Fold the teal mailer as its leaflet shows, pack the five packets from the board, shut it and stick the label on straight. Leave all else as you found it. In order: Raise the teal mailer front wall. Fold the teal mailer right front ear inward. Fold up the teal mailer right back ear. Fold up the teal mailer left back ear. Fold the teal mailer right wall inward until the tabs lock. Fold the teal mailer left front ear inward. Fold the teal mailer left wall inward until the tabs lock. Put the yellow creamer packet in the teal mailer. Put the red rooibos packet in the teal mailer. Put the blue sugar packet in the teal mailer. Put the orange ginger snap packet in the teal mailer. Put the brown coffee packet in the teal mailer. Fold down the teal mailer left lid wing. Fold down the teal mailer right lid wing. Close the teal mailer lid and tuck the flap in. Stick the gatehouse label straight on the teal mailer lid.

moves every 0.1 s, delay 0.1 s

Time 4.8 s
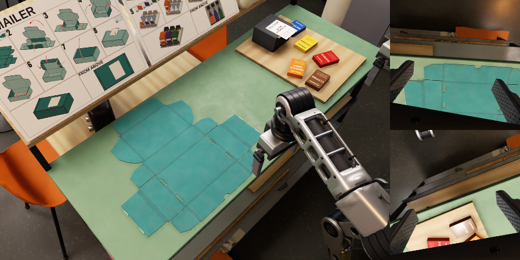C554 R640679427500600500417500444110e694655464 L551683355500600500417500444110e583637291

hold
B500500504
B500500515
B500500529
L500500499 B500500542
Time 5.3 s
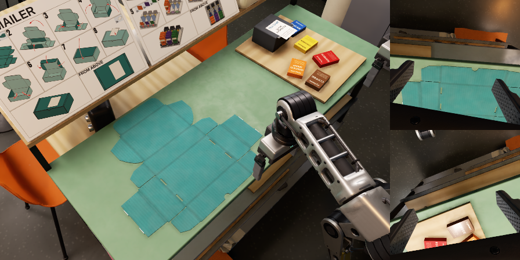C554 R638679425500600500419500441110e692655464 L551683351500600499419500441110e585637289

R499500499 B500500553
L500500499 B500500562
B500500568
L500500499 B500500571
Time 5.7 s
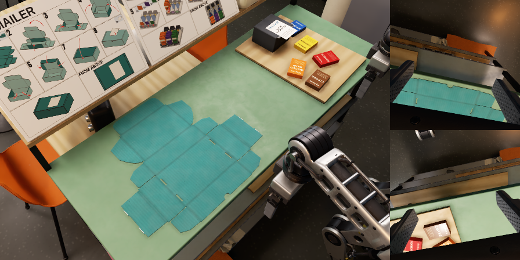C554 R627679415500600500430500428110e675655463 L554683326500600500430500428110e597637273

B500500571
B500500569
B500500563
B500500553
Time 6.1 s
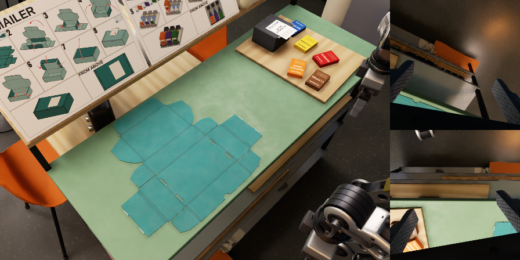C554 R616679400500600500448500415110e652655457 L564683297500600500447500415110e618637255

B500500542
L500500501 B500500530
B500500516
R500500501 L499500502 B504500504
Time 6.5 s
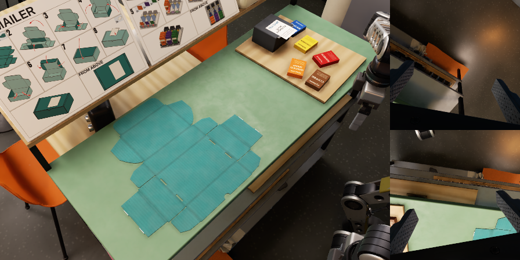C554 R612679391500600500458500409110e639655451 L572683283500600500458500409110e632637246

B516500499
B532500499
B545500500
B550500500
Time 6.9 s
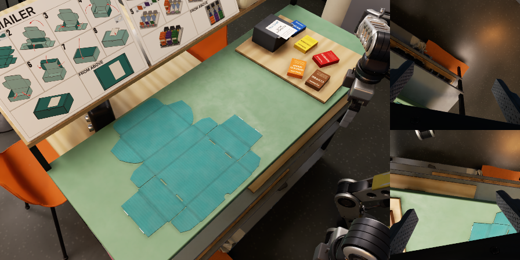C554 R604679395500600500458500409110e632655453 L564683287500600500458500409110e626637248

L500500500 B546500500
B534500500
B517500500
R503499499 B504500495
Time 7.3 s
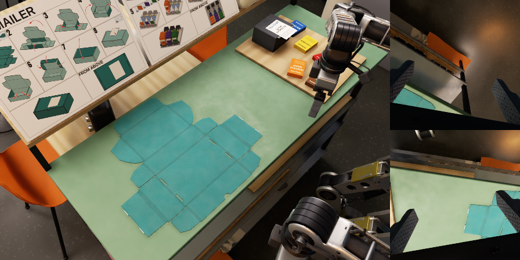C554 R586679403500600500458500409110e614655462 L547683295500600499458500409110e608637257

B498500481
B498500463
L499500502 B499500448
R500500502 L499500502 B500500441
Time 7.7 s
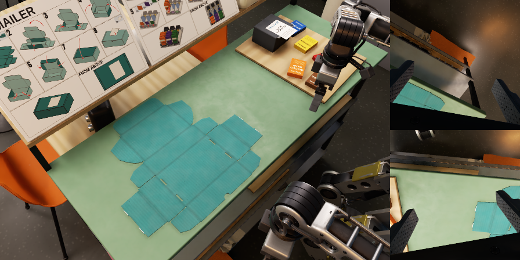C554 R590679409500600500451500413110e619655465 L542683305500600500451500413110e601637261

B501500441
R500500500 B501500448
B500500460
B500500478
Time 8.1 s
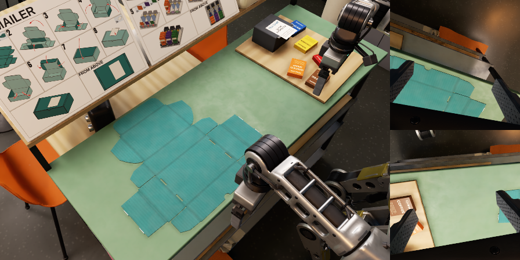C554 R598679421500600500437500423110e637655472 L532683327500600499437500423110e583637274

L500500498
R499500499 L500501498
hold
hold
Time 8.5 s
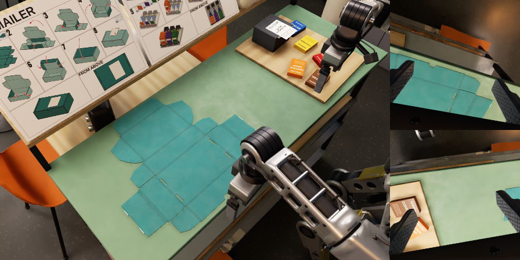C554 R599679423500600500435500424110e641655473 L532683330500600500435500424110e580637277

R500500500
hold
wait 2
R500500498499500500500
R501501494497500500500e500499500
